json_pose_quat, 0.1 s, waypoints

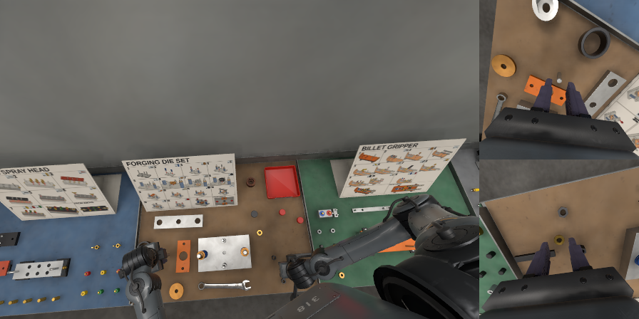R 36 -153 42, 0 0 -100, 42 91 0, 38. L 309 268 84, 0 0 -100, 99 -17 0, 29. Base. Head -29 69. Camera 209 -27 995, 32 -17 -93, -48 -88 0
{"right": {"position": [0.036, -0.153, 0.042], "rotation": [0.001, 0.214, 0.977, 0.000], "gripper": 0.038}, "left": {"position": [0.309, 0.268, 0.084], "rotation": [0.002, -0.764, -0.645, 0.000], "gripper": 0.029}, "base": [0.000, 0.000, 0.000], "head": [-0.500, 1.198]}

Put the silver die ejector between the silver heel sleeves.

{"right": {"rotation": [-0.002, 0.215, 0.977, 0.001]}, "left": {"position": [0.310, 0.265, 0.048], "rotation": [0.001, -0.763, -0.647, 0.003]}, "head": [-0.513, 1.196]}
